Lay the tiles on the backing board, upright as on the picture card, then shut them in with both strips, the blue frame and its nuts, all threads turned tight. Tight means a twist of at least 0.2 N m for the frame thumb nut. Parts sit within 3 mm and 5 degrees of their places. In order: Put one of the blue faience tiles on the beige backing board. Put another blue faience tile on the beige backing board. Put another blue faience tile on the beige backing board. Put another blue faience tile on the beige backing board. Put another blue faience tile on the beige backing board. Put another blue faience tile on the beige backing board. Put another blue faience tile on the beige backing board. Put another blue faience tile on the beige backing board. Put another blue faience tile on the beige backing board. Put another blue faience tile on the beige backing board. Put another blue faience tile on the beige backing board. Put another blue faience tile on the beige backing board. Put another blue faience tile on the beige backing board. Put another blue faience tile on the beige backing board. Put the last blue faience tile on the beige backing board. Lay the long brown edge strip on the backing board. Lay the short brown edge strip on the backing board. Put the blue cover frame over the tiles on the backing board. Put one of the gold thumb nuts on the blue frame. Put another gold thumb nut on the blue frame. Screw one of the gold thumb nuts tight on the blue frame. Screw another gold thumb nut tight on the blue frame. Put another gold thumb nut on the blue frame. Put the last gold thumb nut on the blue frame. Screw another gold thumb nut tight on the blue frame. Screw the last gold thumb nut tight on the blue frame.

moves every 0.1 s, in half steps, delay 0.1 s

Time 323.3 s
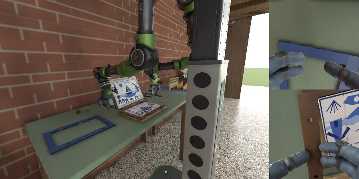C512 R541567501500600500426500432015t500484628i512516631m488516631e606493457 L447571435485598512571519432030t500524630i512477631m488477631e508495386

R498498493498492499500 L346490462491504495500
L352490464489502494500
L367490468490502492500
L391490473491502490500
L426492481490502486500
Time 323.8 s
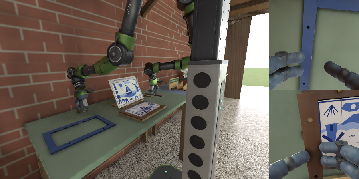C512 R540567499501600499433500426015t500484628i512516631m488516631e607492457 L413570427491599507570511429030t500524630i512477631m488477631e480489399

L459494490488502485500
L482496496
L496496499495500496500
hold
L503496499500500500500
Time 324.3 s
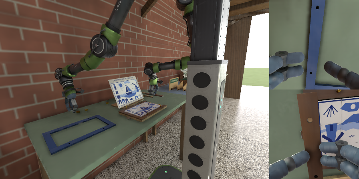C512 R540567499501600499433500426015t500484628i512516631m488516631e607492457 L403569424500600500570500428030t500524630i512477631m488477631e463479405

hold
R500498500
hold
hold
R502500501 L502498501
